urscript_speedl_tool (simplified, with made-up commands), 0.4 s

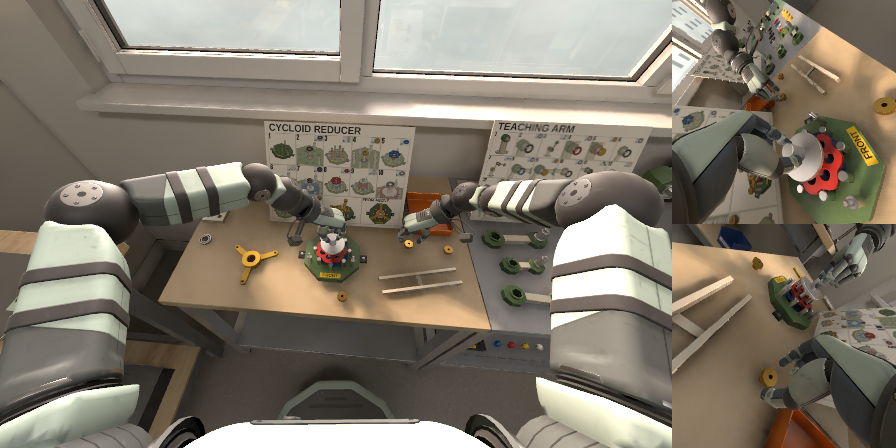R 217 608 416, 0 100 0, -100 0 8, 24, tips 12 14 105, 12 64 105, 6 37 63, -8 33 55. L -9 545 380, 0 100 0, -97 0 -25, 6, tips 12 -26 104, 13 -53 105, 6 -38 53, -8 -36 47. Base. Head 0 52. Camera 643, 0 79 62, 100 0 0

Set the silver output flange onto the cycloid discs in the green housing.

right: speedl(in_tool([0.000, 0.000, 0.000, 0.00, 0.00, 0.00]), a=5)
right: rq_move(180)
right: set_thumb([0.000, 0.000, 0.000])
right: set_index([0.000, 0.000, 0.000])
right: set_middle([0.000, 0.000, 0.000])
right: set_ring([0.000, 0.000, 0.000])
left: speedl(in_tool([-0.002, 0.004, 0.012, 0.03, 0.06, -0.04]), a=5)
left: rq_move(255)
left: set_thumb([0.000, 0.000, 0.000])
left: set_index([0.000, 0.000, 0.000])
left: set_middle([0.000, 0.000, 0.000])
left: set_ring([0.000, 0.000, 0.000])
set_base([0.000, 0.000, 0.000])
set_head([0.00, 0.00])
